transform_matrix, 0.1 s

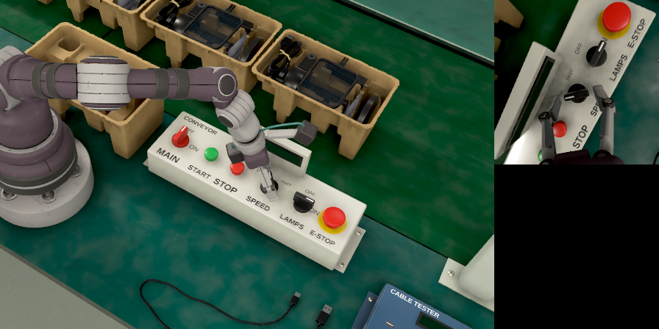R 335 165 88, 27 24 -93, 65 -76 -1, 48. Camera 512 -357 849, -23 55 -80, 86 50 10
matrix: 0.708 0.654 0.267 0.335 0.608 -0.756 0.241 0.165 0.360 -0.009 -0.933 0.088; gripper: 0.048

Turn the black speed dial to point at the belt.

matrix: 0.707 0.654 0.268 0.335 0.608 -0.757 0.242 0.166 0.361 -0.008 -0.932 0.085
